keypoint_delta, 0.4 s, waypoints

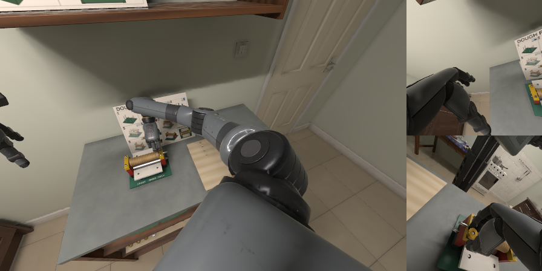R -242 580 465, -1 100 0, 21 0 -98, 29, tips 17 24 124, 26 69 125, 6 70 125, -13 40 66. L -476 280 210, 0 100 0, 80 0 -61, 96, tips 17 13 122, 29 -106 123, 6 -107 125, -18 -107 121. Base. Head -53 47. Camera 710, 0 73 68, 100 0 0

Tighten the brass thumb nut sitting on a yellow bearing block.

R502500500511500488489500512t500507500i500498500m500491500r500500500 L500500500 B500500500
